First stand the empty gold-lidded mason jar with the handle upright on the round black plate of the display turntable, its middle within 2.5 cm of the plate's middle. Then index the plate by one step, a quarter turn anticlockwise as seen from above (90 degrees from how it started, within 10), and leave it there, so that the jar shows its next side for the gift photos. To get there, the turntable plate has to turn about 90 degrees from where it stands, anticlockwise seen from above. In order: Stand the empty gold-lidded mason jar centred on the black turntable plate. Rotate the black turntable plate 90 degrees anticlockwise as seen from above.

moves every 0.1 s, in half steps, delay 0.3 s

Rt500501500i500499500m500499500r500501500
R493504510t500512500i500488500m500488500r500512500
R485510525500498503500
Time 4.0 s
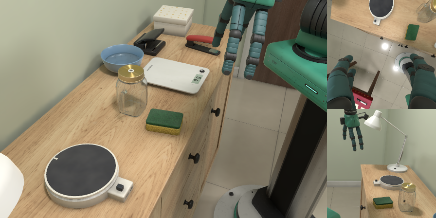C537 R530569379483597485504516599126t518426647i518574647m482574647r482426647e593485438

R470518547500496506500t500510499i500490499m500490499r500510499
R458526569501494510500t500506499i500490499m500490499r500510499
R448532582502494511500t500506500i500496500m500496500r500504500
R443534589504494513500t500506500i500495500m500495500r500505500
R443534589504494513500t500500501i500492501m500492501r500509501
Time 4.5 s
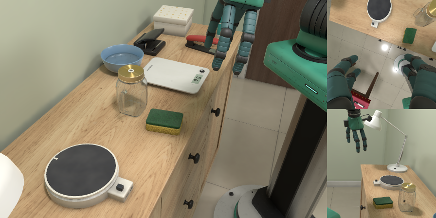C537 R525572387480597484501516599102t518440646i518559647m482559647r482441647e593485441

R445534590505494514500t500510501i500474499m500474499r500526499
R445536590505494514500t500501500i500495500m500495500r500505500
R442536590508494514500t500500499i500507499m500507499r500492499
R443536589511492515500i500514500m500514500r500486500
R443538586512486516500
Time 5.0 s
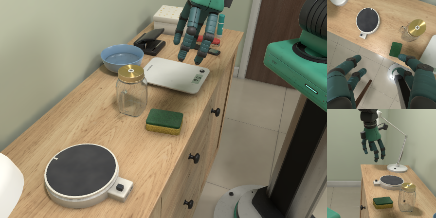C537 R510581409470594486493513599075t518449647i518540647m482540647r482460647e589485446

R446540580514484515500
R448542573512488513500
R450546561508496509500
R453550549504504504500
R461546531501506501500
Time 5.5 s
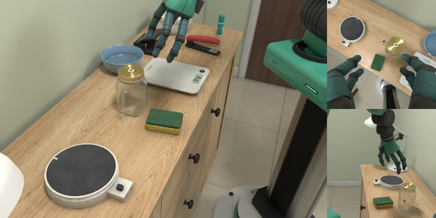C537 R496591430460591491482502598092t518446646i518554647m482554647r482447647e579488449

R474538513501504501500
R489522502
R497510500
hold
R500500500
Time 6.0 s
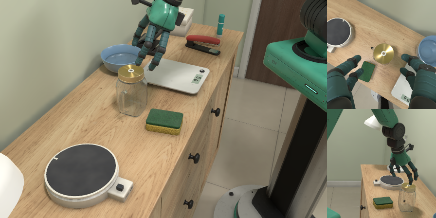C537 R487601437458591493484500599092t518446646i518554647m482554647r482447647e568493450

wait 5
R490516504500502500500t500505500
R480532505t500509500i500494500m500494500r500506500
R470554506500502500500t500503500i500496500m500496500r500504500
R467564503500502500500t500506500i500492500m500492500r500508500
R473558501t500513499i500482499m500482499r500518499
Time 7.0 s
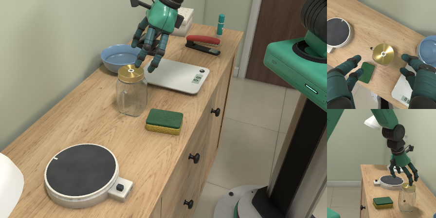C537 R486604438458591494485500599086t518450646i518553647m482553647r482447647e565494449

R479542498t500500501i500495500m500495500r500505500
R490520498t500493500i500506500m500506500r500494500
Rt500490500i500512500r500488500
Ri500507500r500492500
Rt500499500r500497500
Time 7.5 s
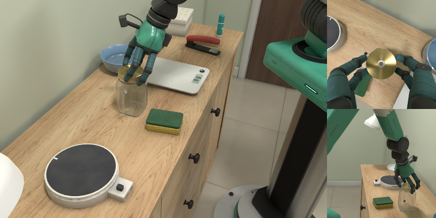C537 R480616438458591494486500599068t518457647i518541647m482540647r482459647e554501448

R500500500
Rt500507500i500495500m500495500r500505500
hold
hold
Rt500501500i500495500m500495500r500505500
Ri500495500m500495500r500505500
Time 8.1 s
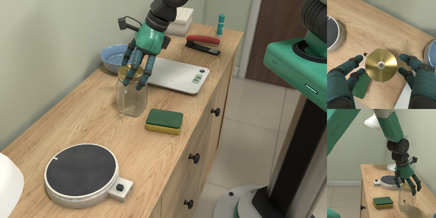C537 R479616438458591494486500599076t518455646i518547647m482546647r482453647e554501448

Rt500504500i500495500m500495500r500505500
Ri500495500m500495500r500505500
Rt500505500i500495500m500495500r500505500
Rt500505500i500495500m500495500r500505500
Rt500501500i500499500m500500499r500500499
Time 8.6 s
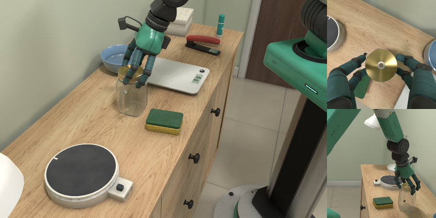C537 R480616438458591494486500599065t518459646i518540647m482540647r482459647e554501448

Rt500508499i500487498m500487498r500513498
Rt500517497i500474494m500474494r500526494
Rt500525494i500465489m500464490r500536490
hold
Rm500466490
Ri500467490
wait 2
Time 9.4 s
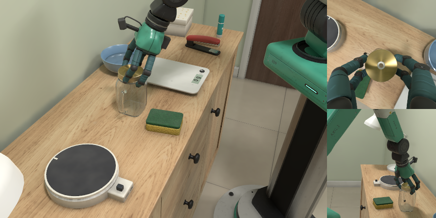C537 R479616438458591494486500599057t519463646i518536646m482536646r482462646e554502448

R500482500
R501460499
R495432489500498500500
R490414474500494500500
R478428447500490500500
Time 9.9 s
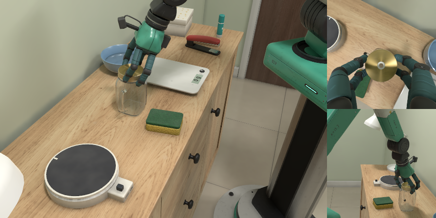C537 R479613438458591494486500599057t519463646i518536646m482536646r482463646e556500448

R466454422500486500500
R458480405500482500500
R457492401499482501500
R458498400499484501500
R458498400499484501500
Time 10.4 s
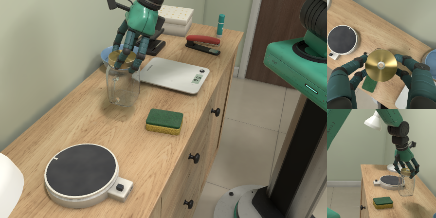C537 R473599423459591491477500597057t519463646i518536646m482536646r482463646e559499443

R457498401500484500500
R458498402499486501500
R458498400499486501500
R458500400499486501500
R460506411499488501500
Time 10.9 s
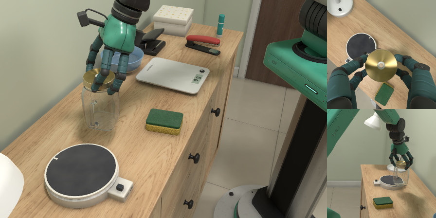C537 R462599395461591485463500593057t519463646i518536646m482536646r482463646e550508432

R467512424499490501500
R479518451
R490520474
R496512493
hold
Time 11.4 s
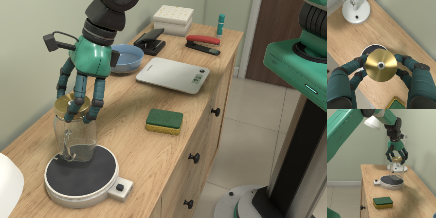C537 R454602377462591481455500589057t519463646i518536646m482536646r482463646e542522421

R500498500500498500500
hold
R501498501
hold
R503502500
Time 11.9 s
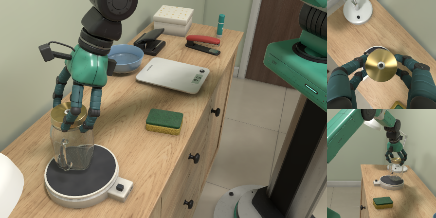C537 R453604376463591481455500589057t519463646i518536646m482536646r482463646e541523420

R501512499
R501518499
R501516499
R501508501
hold
hold
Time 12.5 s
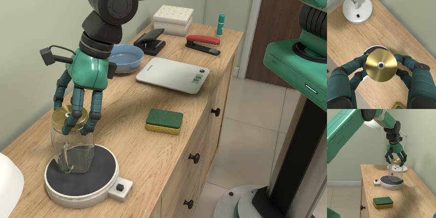C537 R454606375463591481455500589057t519463646i518536646m482536646r482463646e541524420

hold
R500502500t499518496i501474494m501474494r501526494
Rt500506499i500491499m500491499r500509499
Rt500499500i500501500m500501500r500499500
Rt500497500i500503500m500503500r500497500
Rt500496500i500505500m500505500r500496500
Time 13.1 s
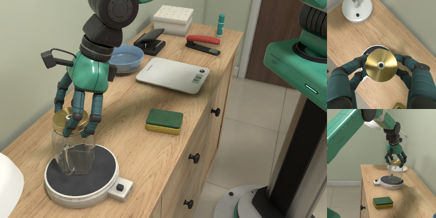C537 R454607375462591481455500589059t519462646i518537647m482537646r482461646e541524420

Rt500488500i500513500m500513500r500488500
Rm500511500r500490500
Rt500494500i500507500m500507500r500494500
hold
hold
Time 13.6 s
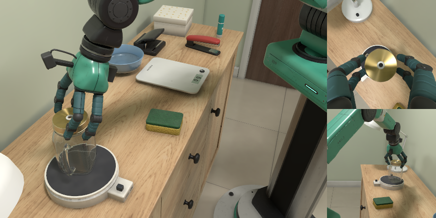C537 R454607375463591481455500589082t519451646i518548647m482548647r482451646e541524420

R500498500t499501500
R504482502
R511466503
R527450505497502500500
R544448503494506500500
R568470497490514498500
R587498490486522497500
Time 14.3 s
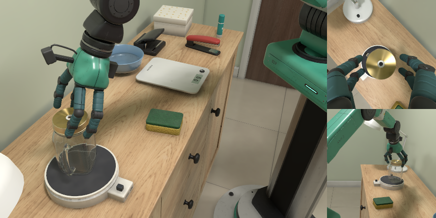C537 R455603376462591481455500589084t518450646i518550647m482550647r482450646e543520421

R594514486483524497500
R587516487483522497500
R565514491489516497500
R544510494492510497500
R521506496
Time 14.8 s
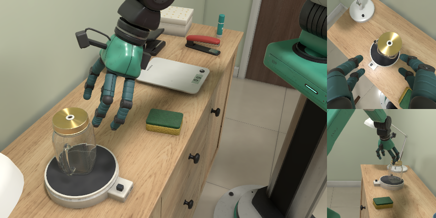C537 R474599374460589477469511594084t518450646i518550647m482550647r482450646e557506423

hold
R501500499
hold
hold
Rt500504502i500498501m500498501r500502501
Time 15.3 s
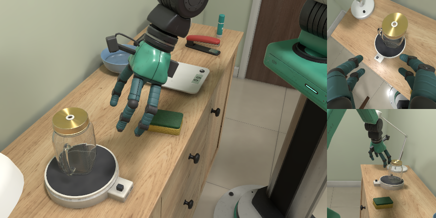C537 R482601373460588475475516595084t518450646i518550647m482550647r482450646e560504423

Rt500525506i500490505m500489506r500511506
Rt500549504i500474509m500475509r500526509
Rt500567493i500465507m500465507r500535507
Rt500564479i500469504m500470503r500530503
Rt500543479i500481500
Rt500524485
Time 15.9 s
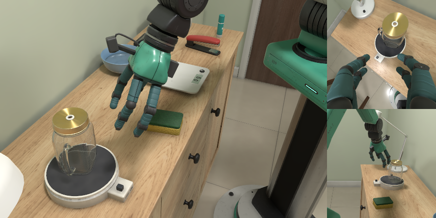C537 R482601373460588475475516595034t518486653i518536654m482536654r482464654e560504423

Rt500512492i500488499m500496499r500504499
Rt495504496i500475491m500493493r500506493
Rt489490501i500475474m500494476r500506476
Rt485480502i500479458m500500460r500500460
Rt488483500i500488457m500504464r500496464
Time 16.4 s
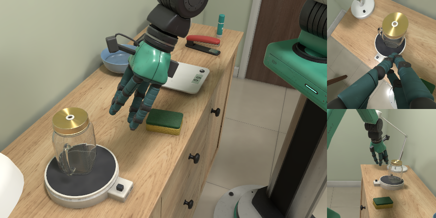C537 R482601373460588475475516595000t518522644i518531658m482511655r482489655e560504423

Rt496490500i500498472
Rt497494499i500505493m500500489r500500489
Rt498496500i500502497m500503495r500498495
Rt498498500i500500497m500502497
R497510500500502500500t499499501
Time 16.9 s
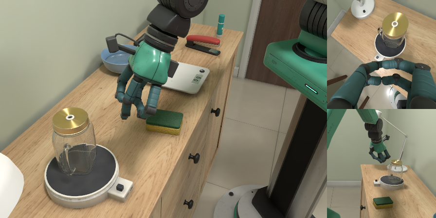C537 R482601373460588475475516595000t502501645i518512612m482509611r482491611e560504423

R492528497499504499500t500498502
R485556492497506497500t500501501
R476580489496510498500i500499499
R472598491496512498500
R472604491494512497500
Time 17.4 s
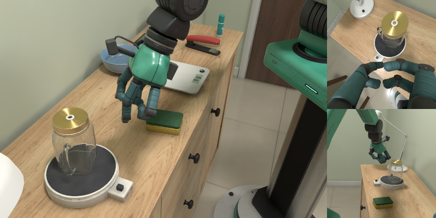C537 R481604373460588475477517596000t500498647i518512609m482511608r482489608e557507421

R476598492496510498500
R482580495
R490558498500502500500
R493534501
R496518501
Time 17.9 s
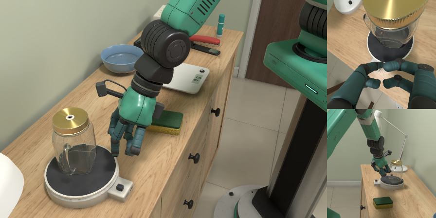C537 R475628370460588475486521597000t500500647i518511608m482511608r482489608e546522414

hold
hold
R501502507503494500500
R501502513506488503500t501500500
R501502521511478506500
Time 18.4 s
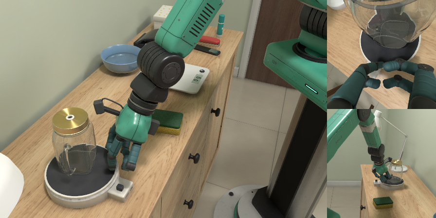C537 R473635370460588475486521597000t500500647i518511608m482511608r482489608e543525413

R498502527517472509500
R495502532518468510500
R492502532518466510500t500500501
R489502532518466510500
R485502531520466509500t500499501
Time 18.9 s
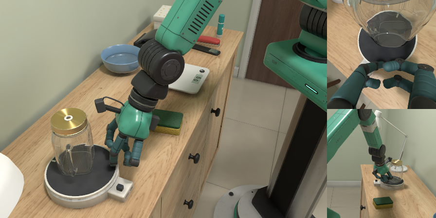C537 R473635376459588477467510594000t500501646i518511608m482511608r482489608e543524416

R483502529520466509500
R479502528520466509500t500498501
R478502526520466509500
R475502523520466509500t499498501
R472502520520466509500
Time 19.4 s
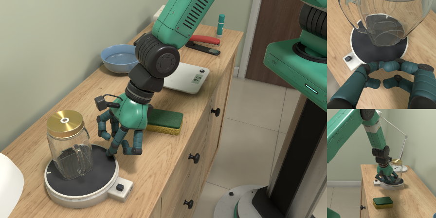C537 R469634383458588479441491580000t501501647i518511608m482511608r482489608e541524420

R473502517518468508500t499498500
R471502513518466508500
R470502512518466508500t499497500
R470500509517470506500
R474500505514474506500
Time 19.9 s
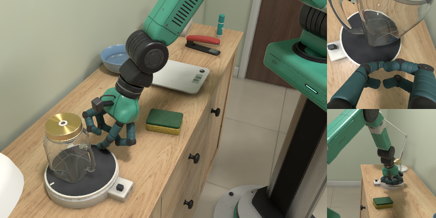C537 R463635388457588481423476560000t500501647i518511608m482511608r482489608e538526422

R482500501511480506500t499497502
R487500501507486504500t499497502
R493500501504492502500t500499500
R497502500t501500500
Rt501501499
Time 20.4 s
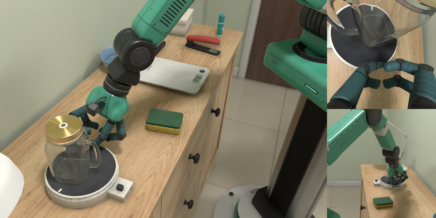C537 R457634389457588482414465537000t499499647i518511608m482511608r482489608e536529423

hold
hold
R500496500
R500490500t500501500
R500478506
R502466511500502500500
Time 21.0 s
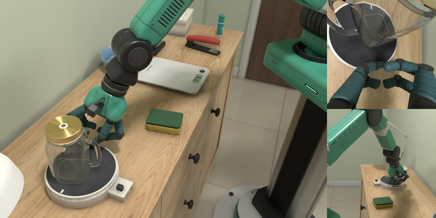C537 R457635389457588482413465534000t500499647i518511608m482511608r482489608e536529423

R506448524499506499500
R513436534496512498500
R521432549493518498500
R526432557493522498500
R528436559494524497500
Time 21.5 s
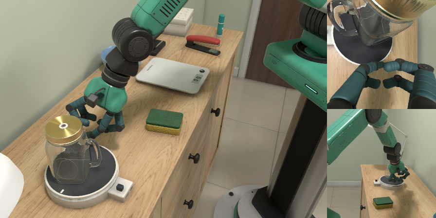C537 R457626392457588482414465537000t500500647i518511608m482511608r482489608e540522427

R525446550494522497500
R519460537494516497500
R513474526496510498500
R507488513
R501496504
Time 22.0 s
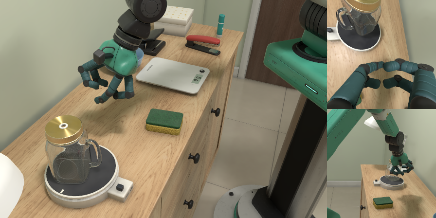C537 R463611405455588485422469554000t500500647i518511608m482511608r482489608e549509435

hold
hold
hold
Rt501496502i500501504m500501504r500499504
Rt505478507i500509521m500510521r500490521
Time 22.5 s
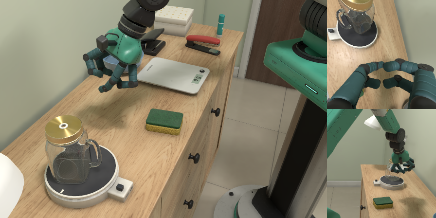C537 R465608408455588485423470557000t500500647i518511608m482511608r482489608e550507436

Rt508455507i500533537m500534537r500466537
Rt513441500i500549533m500550533r500450533
Rt511452495i500551516m500551516r500449516
Rt507469492m500532502r500468502
Rt505486495i500515498m500515498r500485498
Ri500505499
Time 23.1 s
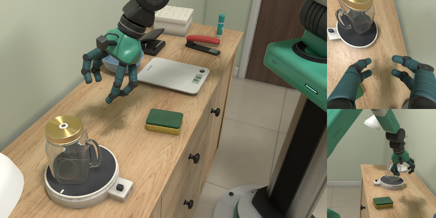C537 R465608408455588485423470557087t511447653i518550648m482551648r482449648e550507436

hold
hold
hold
hold
hold
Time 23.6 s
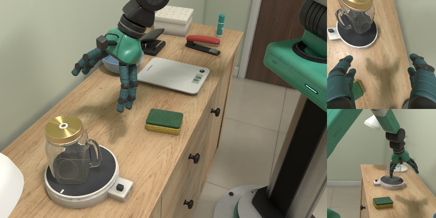C537 R465608408455588485423470557126t518426646i518574647m482574647r482426647e550507436

hold
hold
hold
hold
hold
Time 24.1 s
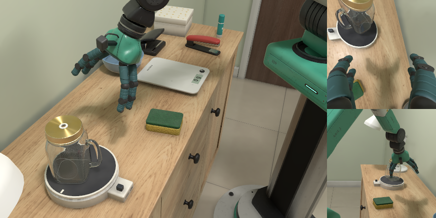C537 R465608408455588485423470557126t518426646i518574647m482574647r482426647e550507436

done
